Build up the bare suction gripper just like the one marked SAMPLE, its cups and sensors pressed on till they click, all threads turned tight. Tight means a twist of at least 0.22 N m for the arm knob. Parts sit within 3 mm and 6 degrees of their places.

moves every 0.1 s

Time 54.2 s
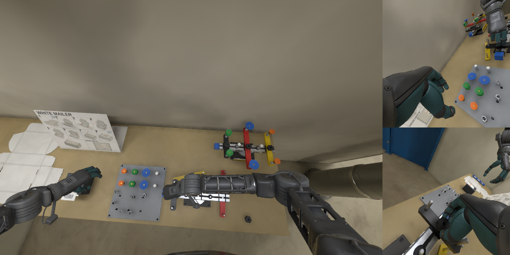C567 R478704243500600500401500487023t513527624i524567625m505562623r490542557e588633249 L389675258500600500443500418045t515483624i521423626m504423625r488423622e361552191

R499500496500551501500r500501499
R499500497500551501500
R499500497500551501500t509538483i497479493m501488494
R498500497500551501500
R498500497500551501500t510537484e468510431
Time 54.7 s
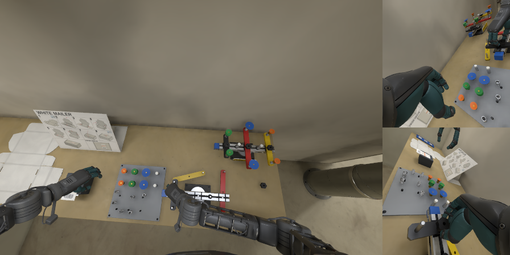C567 R479704243500600500430500571023t512527624i524567625m506563624r490543556e586646210 L389675258500600500443500418045t515483624i521423626m504423625r488423622e361552191

R498500497500551501500
R497500497500551500500
R497500497500551500500e449497458
R497500498500538501500t509536485i497479493
R497500498501518501500
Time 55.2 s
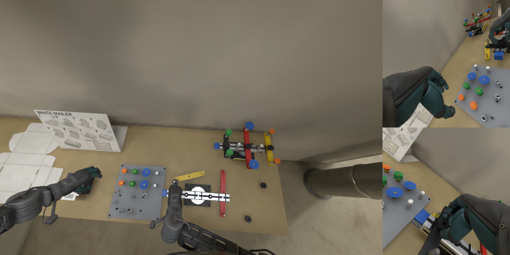C567 R479704243500600500502500600023t513527624i524568625m506564624r490543556e565646186 L389675258500600500443500418045t515483624i521423626m504423625r488423622e361552192

hold
hold
R496500500t509533487i497480493m499488495
Rt504517496i498490498m500494498
Rt500499500i500501500m501500500
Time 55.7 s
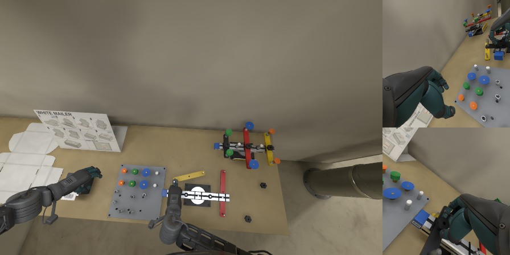C567 R479704242500600500503500600024t513527624i524568626m505564624r490543556e564646185 L389675258500600500443500418045t515483624i521423626m504423625r488423622e361552192

Rt500498500i500502500m501503500
Rt500496500i500504500m500505500
Rt501493500i500507500m500508501r500499503
Rt502493500i500505500m500509501r500498506
Rt502496500i500501500m501508501r500497507
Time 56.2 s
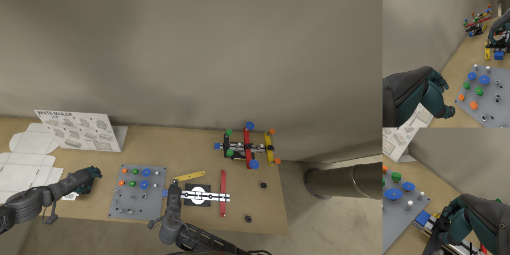C567 R478704242500600500503500600038t513520624i524575626m506572625r490542559e563646185 L389675258500600500443500418045t515483624i521423626m504423625r488423622e361552191

Rt501500500m501502501r500499506
R500500500500488500500m500499500r500500504
R500500501500468500500r500500503
R501500502500454499500e545504535
R500500502500450500500m500499500
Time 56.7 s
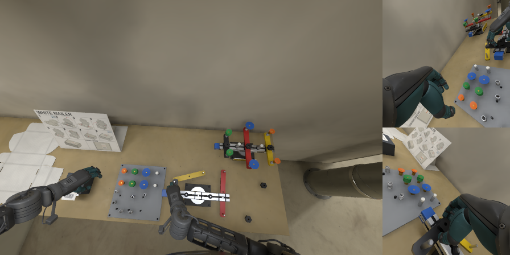C567 R478704243500600500456500590039t515520624i524574626m506574625r490540566e574647193 L389675258500600500443500418045t515483624i521423626m504423625r488423622e361552191

R499500501499450500500e540498556
R499499501499450500500
R499499501500450501500
R499499500499450501500
R499500500499450500500e506475581
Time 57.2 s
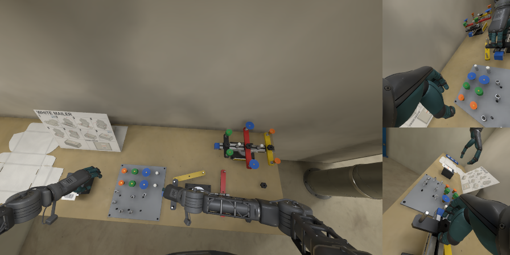C567 R477704242500600501402500520038t515520624i524574626m506573625r490540566e590643225 L389675258500600500443500418045t515483624i521423626m504423625r488423622e361552191

R499500502499450500500
R499500501499450500500
R499499500499450500500t500501500e473469561
R499499500499463500500
R499499500499482500500
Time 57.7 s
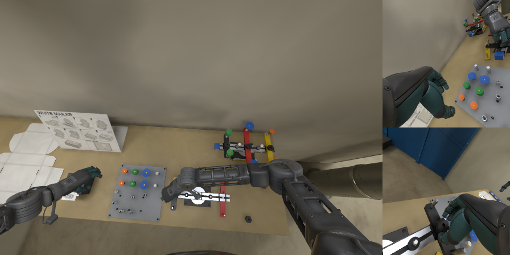C567 R477704243499600501416500446038t515520624i524574626m506573625r490540566e582628258 L389675258500600500443500418045t515483624i521423626m504423625r488423622e361553191

hold
Rt501500500i500498500
Rt501500500i500489500m500489500
Rt501511498i499494499m500496499r500500499
Rt502526494i498489497m500490497r500500497
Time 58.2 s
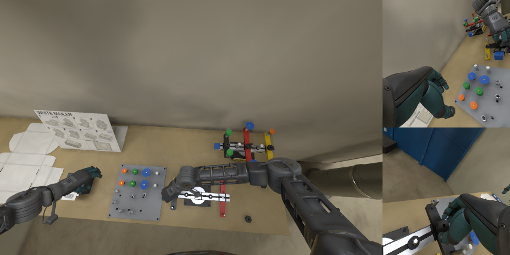C567 R477704243500600500417500444030t515522624i524566625m506567624r490540565e581628259 L389675258500600500443500418045t515483624i521423626m504423625r488423622e361552191

Rt504538486i498487494m499488494
Rt505538485i498484494m499487494r500500497
Rt505539484i498479493m499485494r500500497
R498499498499512500500
R499500498499532500500i497479493r500500497
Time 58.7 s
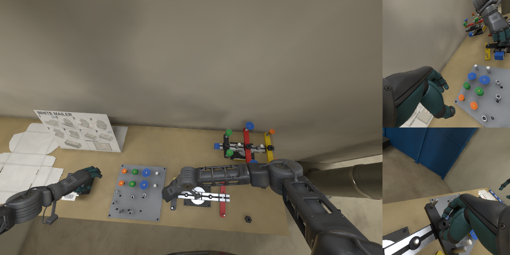C567 R478704243500600500411500455023t513526624i525566625m505563623r490540561e582629258 L389675258500600500443500418045t515483624i521423626m504423625r488423622e361553191

R499500498500546501500t506539483r500501497
R499500498500550501500t508539483m501488495
R499500498500551501500
R499500498500552501500t510538484i496481493r500501498
R499500498500543501500
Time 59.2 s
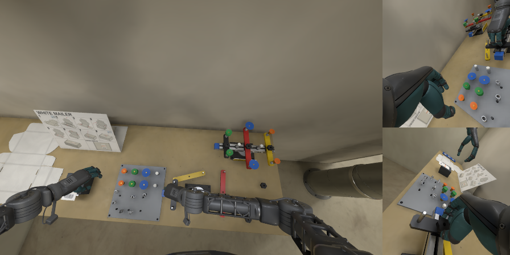C567 R478704243500600500409500542023t511526624i524566625m506564623r490542557e590642226 L389675258500600500443500418045t515483624i521423626m504423625r488423622e361552191

R499500498500523500500t511537484
Rr500501499
R498500498500502500500
hold
R498500498500500501500
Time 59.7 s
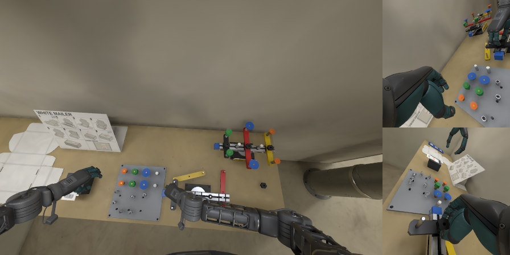C567 R478704243500600500415500553024t513526624i524566625m506564623r490543556e588645217 L389675258500600500443500418045t515483624i521423626m504423625r488423622e361552191

hold
hold
R498500498499519500500
R498500498499539500500t510536484
R499501497500548501500
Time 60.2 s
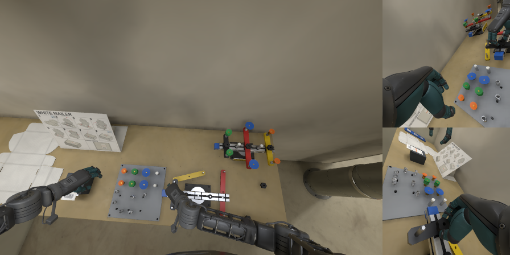C567 R479704243500600499439501579024t514526624i524567625m506563623r490543556e584646206 L389675258500600500443500418045t515483624i521423626m504423625r488423622e361552192

R499501498500548501500e462503448
R499501498500548500500
R498500499500545500500
R498500499501529500500
R498500500501512500500
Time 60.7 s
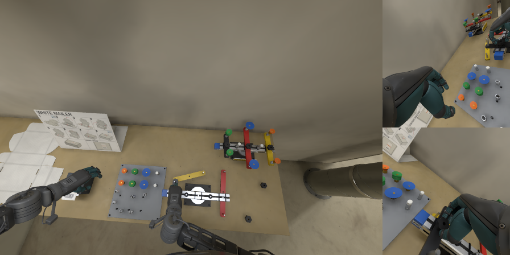C567 R479704243500600500502500600024t515527624i524567625m506564624r490543556e565646186 L389675258500600500443500418045t515483624i521423626m504423625r488423622e361552192

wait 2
Rt506528490i498484495m500490496
Rt502510498i499494499m500497499
R498500501500500501500t500499500i500501500m500501500
Rt500497500i499503500m500503500
R499501500t501496500i500505500m500505500
Rt501494500i500507500m500509501r500498504
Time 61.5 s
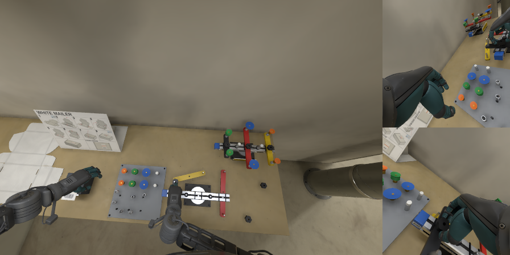C567 R479704243500600500503500600030t514523624i524570625m506567624r490543556e564646186 L389675258500600500443500418045t515483624i521423626m504423625r488423622e361552191

Ri500504500m501510501r500497506
Rt500498500i500501500m501505501r500498508
R500500500500497500500m500501501
R500500501500481500500t500501500r500500504e521503515
R500500501500463500500t500501500
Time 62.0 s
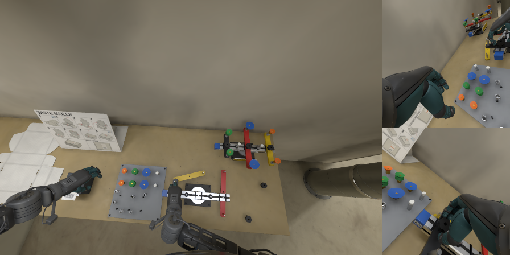C567 R478704242499600500498500600040t515519624i524574625m506574625r490540564e567646188 L389675258500600500443500418045t515483624i521423626m504423625r488423622e361552192

R501500502500453500500
R499499502500451500500r500500501e542499549
R499499501500451500500
R499499501499451500500
R499499500499451500500
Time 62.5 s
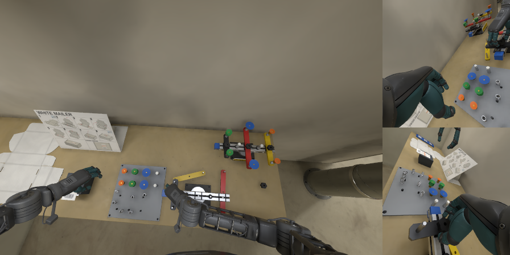C567 R478704243500600500418500558039t515520624i524573625m506574625r490540566e587645213 L389675258500600500443500418045t515483624i521423626m504423625r488423622e361552191

R499499501499451501500e514481576
R500500501499451500500
R500500501499452500500
R498499500499452500500
R499499500499455500500
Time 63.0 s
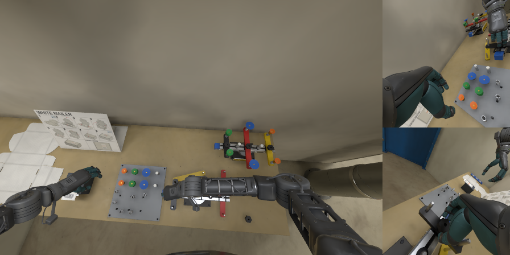C567 R478704242500600501404500474039t515520624i524573625m506574625r490540566e587633251 L389675258500600500443500418045t515483624i521423626m504423625r488423622e361552191

R500499501499471500500
hold
R501500498499498500500
R500500500t500505500i500494500m500494500
Rt500511500i500489500m500489500
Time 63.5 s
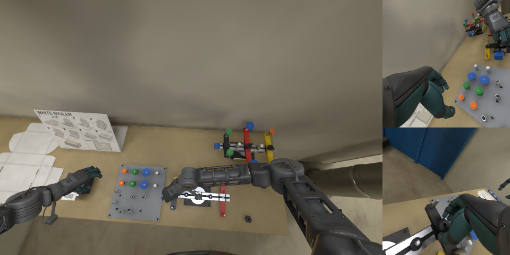C567 R478704243499600500413500450037t515520624i524573625m506573625r490540566e583628259 L389675258500600500443500418045t515483624i521423626m504423625r488423622e361552191

Rt500503500i500497500m500498500
Rt501510498i499497499m500497498r500500499
Rt503525492i498490496m500492495r500500497
Rt504538484i497482493m500484492
R499499500500503500500t505538484i498482494m500484493r500500497
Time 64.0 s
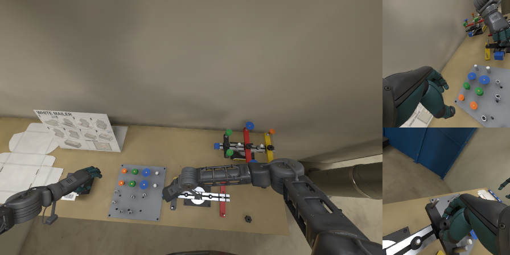C567 R478704243500600500413500450025t514527623i524567625m506567624r490540563e583628259 L389675258500600500443500418045t515483624i521423626m504423625r488423622e361552191

R499499499500519500500t505538483i497480493m499482493r500500497
R499500499500538500500
R500500499500548501500t507538483r500500497
R500500501500550501500r500501497
R500500501500550501500
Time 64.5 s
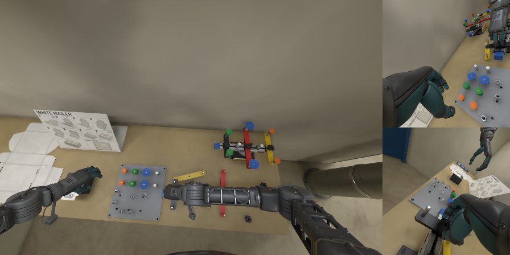C567 R478704242500600499402500519024t507527623i524566625m505567624r490541559e591638238 L389675258500600500443500418045t515483624i521423626m504423625r488423622e361552192

R500500502501547500500t514538483r500501497
R501500503501531500500
Rt519538483i497483494m500481492r500501498
R502499505501503499500
R502500504t521538483r500502499
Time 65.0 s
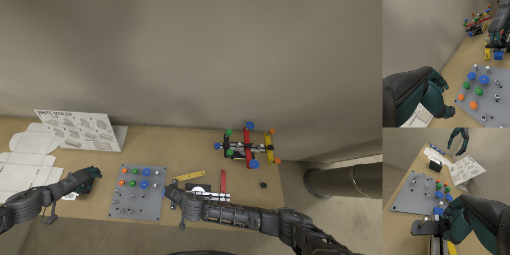C567 R478704242499600499414500552023t506528623i525564624m507567625r490542556e589644218 L389675258500600500443500418045t515483624i521423626m504423625r488423622e361552192

hold
hold
Rt511520494i498491497m499490496
Rt499500500i500499500m500499500r500499500
Rt499498500i500502500m500502500
Rt499496500i499504500m500504500
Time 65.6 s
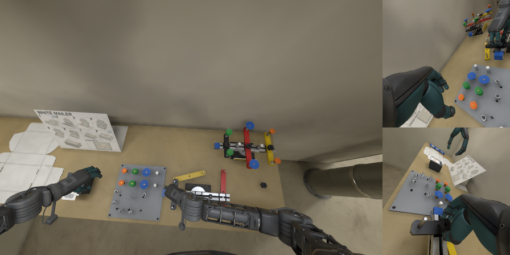C567 R478704242500600499414500552027t506526623i526566625m507568625r490543556e589644218 L389675258500600500443500418045t515483624i521423626m504423625r488423622e361552192

Rt502493500i499507500m500507500r500499503
Rt506493500i499507500m500505500r500499505
R500500499t507496501i499506500m500502500r500499505
Rt506500501i499501500r500499506
R502493500t504499501i499502500m499502500r500499505
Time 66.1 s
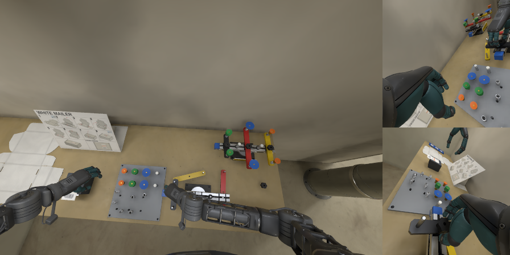C567 R478704243500600500415500552040t513519624i524575625m507574625r490541561e589644218 L389675258500600500443500418045t515483624i521423626m504423625r488423622e361552191

R507481500500499500500r500499504
R519475502500497500500
R535477504500494500500r500500501
R548486505500491500500r500500501
R553498506500490500500
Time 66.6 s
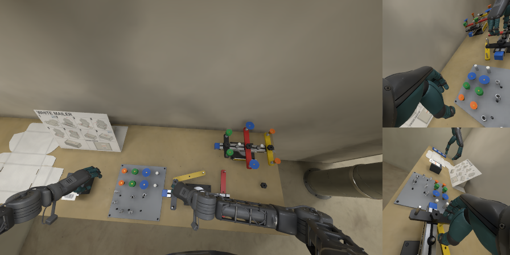C567 R492694244500600500411500545043t515518624i524576625m506576625r490540565e604637221 L389675258500600500443500418045t515483624i521423626m504423625r488423622e361552191

R553507506500491500500
R552509506500491500500
R552509506500490500500
R553509507500490500500
R553510506500491500500
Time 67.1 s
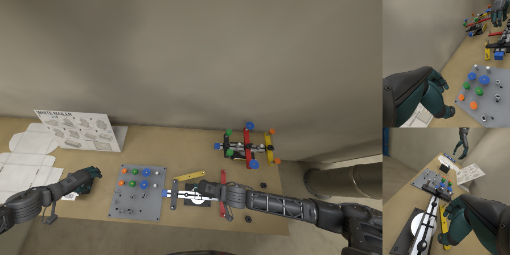C567 R520698247499600500404499529043t515518624i524576625m506576625r490540566e626617224 L389675258500600500443500418045t515483624i521423626m504423625r488423622e361552191

R553511506499491499500
R550516506499491499500
R544524506500492500500e510474513
R536534504500494500500e502488515
R527540504500495500500
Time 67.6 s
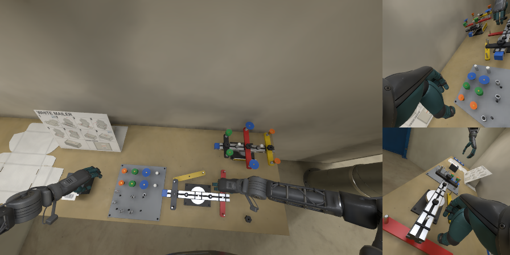C567 R545709250500600500401500514043t515518624i524576625m506576625r490540566e635602229 L389675258500600500443500418045t515483624i521423626m504423625r488423622e361553191

R517539502
R509530501500498500500
R504519500
hold
R500502500
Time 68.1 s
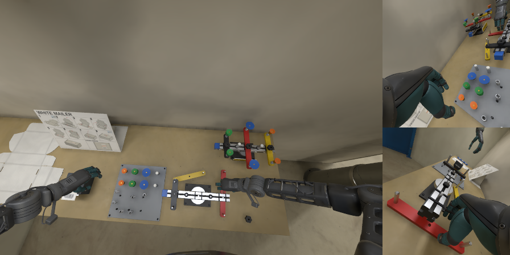C567 R550722250499600500401499511043t515518624i524576625m506576625r490540566e630605236 L389675258500600500443500418045t515483624i521423626m504423625r488423622e361552191

R500500499
hold
hold
hold
R500511499500501500500
R500521498500501499500
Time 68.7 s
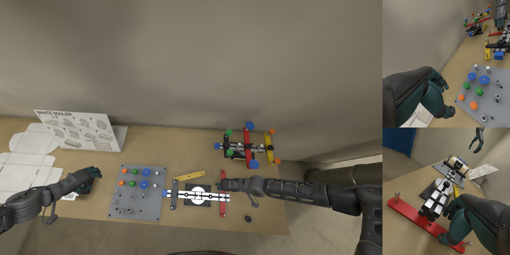C567 R550724250499600500401499511043t515518624i524576625m506576625r490540566e630606236 L389675258500600500443500418045t515483624i521423626m504423625r488423622e361552191

R500524498500501499500
R500521500
R501516501
R500510501
hold
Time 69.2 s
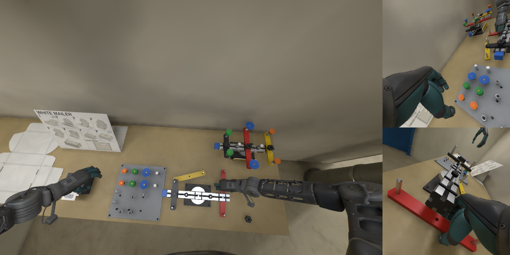C567 R550734250500600500401500512043t515518624i524576625m506576625r490540566e625612239 L389675258500600500443500418045t515483624i521423626m504423625r488423622e361552191

hold
hold
Rt500506500i500495500m500495500
Rt500512500i500489500m500489500
Rm500489500
R500502499t500509500
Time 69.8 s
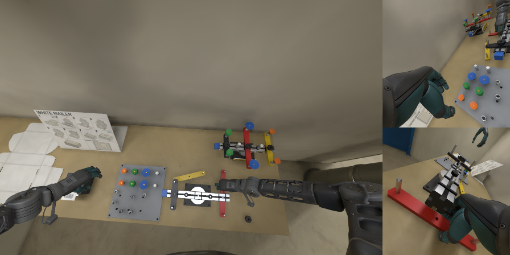C567 R550733250501600500401501512029t515524625i524568625m506568625r490540566e625612239 L389675258500600500443500418045t515483624i521423626m504423625r488423622e361552191

Rt501514496i499496499m500495498r500500499
Rt503529489i498490496m500490494r500500497
R500501499t504540482i498483494m499484492
R501492499t504537483i498483494r500500497
R505482499t504537484i498480494m499480492r500500497
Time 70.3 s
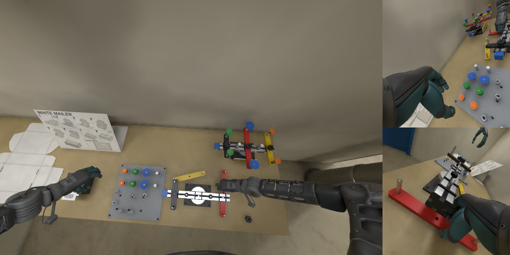C566 R548730251500600500401500512024t515529624i523567625m505567624r490540563e624610241 L386673259500600500443500418045t515483624i521423626m504423625r488423622e359551192

R520478498
R533476498i498479493r500500497
R524465498
R505452499t504537483m500481492r500501497
R490446497
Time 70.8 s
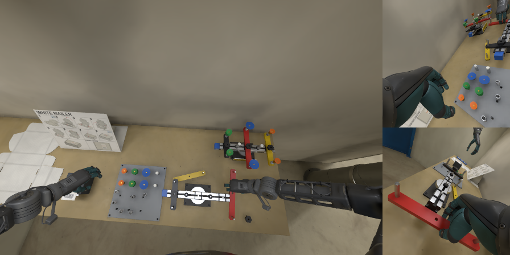C567 R559713248500600500401500512024t515528624i524566625m505566624r490541558e635595236 L389675258500600500443500418045t515483624i521423626m504423625r488423622e361552191

R484447499498500500500
R472456498498499500500r500501498
R459467499498499501500
R450482497498499501500
R446494498498498500500t505537483i497481493r500501499
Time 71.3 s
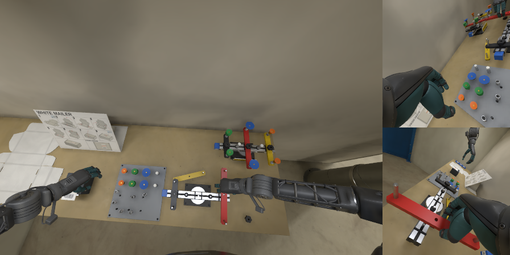C567 R541696248500600497401500511024t514528624i524566625m506567625r490542556e637593232 L389675258500600500443500418045t515483624i521423626m504423625r488423622e361552191

R444500497497498500500
R444501497
R447502497498499501500
R453505498498499501500
R468508499e475520514
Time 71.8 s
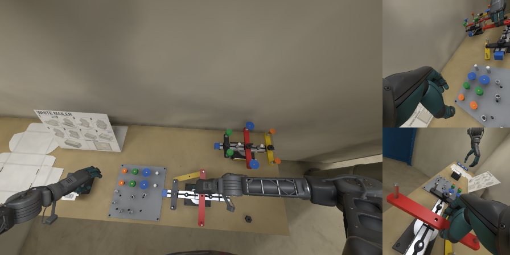C567 R513698247500600494400500508024t515528624i524566625m506567625r490543555e622613243 L389675258500600500443500418045t515483624i521423626m504423625r488423622e361552191

R483510499e484512508
R495507499500499500500
hold
hold
hold
hold
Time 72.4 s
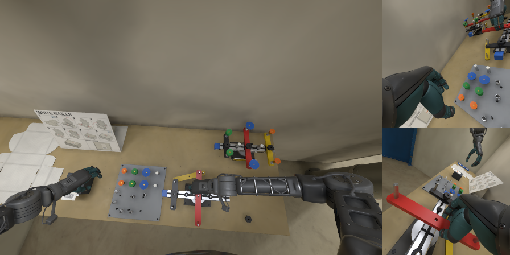C567 R511700246500600494400500507024t515528624i524566625m506567625r490543555e618616246 L389675258500600500443500418045t515483624i521423626m504423625r488423622e361552191

R501501501498501501500
R501503502496501501500t506536484m500482493
R501504502496501501500
R501505501497501501500
R501505500
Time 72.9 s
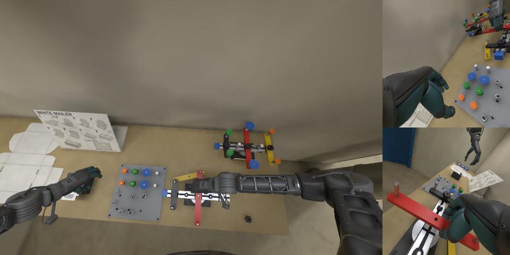C567 R511702247498599489400499509024t516528624i525566625m507566625r490543555e617615247 L389675258500600500443500418045t515483624i521423626m504423625r488423622e361552191

R500506500499500500500
R500506500
R500506500
R500507500
R499508500
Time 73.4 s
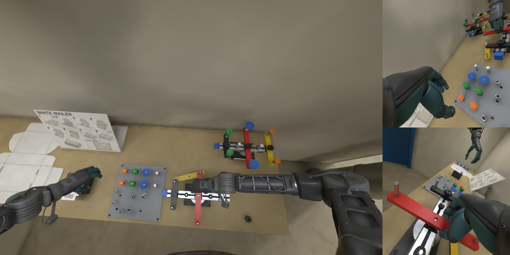C567 R511706247498599488400499509024t516528624i525566625m507566625r490543555e616617247 L389675258500600500443500418045t515483624i521423626m504423625r488423622e361552191

R500506500t505535485
hold
hold
R500501499t502519494i498491497m499491496
Rt499500500i500499500m500500501
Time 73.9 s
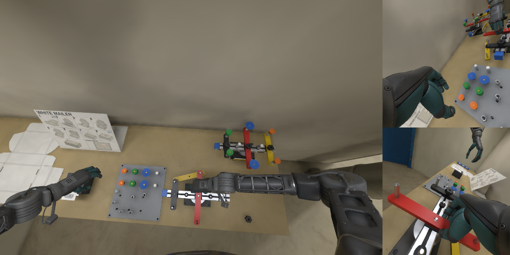C567 R511708247498599488400499509024t516527624i525566625m507566625r490543555e615617247 L389675258500600500443500418045t515483624i521423626m504423625r488423622e361552191

Rt499498500i500502500m500503501
R500500500t499497500i500504500m500505501
Rt500494500i500507500m500507500r500499503
Rt500494500i500507500m500505499r500499505
Rt500497500i499502500m500502499r500499506
